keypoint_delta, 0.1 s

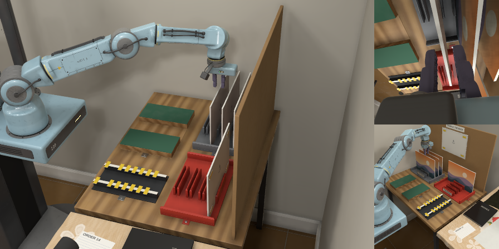R 78 941 1514, 1 100 0, 95 -1 -31, 20. Base. Camera 1181, -2 60 80, 100 4 0

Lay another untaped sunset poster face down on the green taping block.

R501511499500500501500500501 B500500500
